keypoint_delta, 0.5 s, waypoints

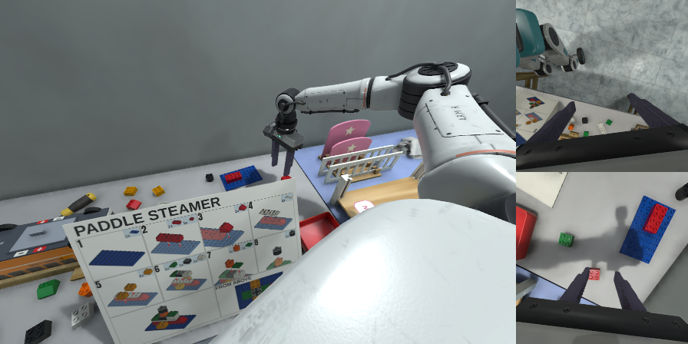R 87 459 516, -1 100 1, -60 -1 80, 58. L -452 226 -211, 0 100 0, -78 0 -63, 128. Base. Head -39 43. Camera 531, 0 68 73, 100 0 0

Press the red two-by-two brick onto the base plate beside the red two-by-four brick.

R529521500506498502498501495 L499500500 B500500500
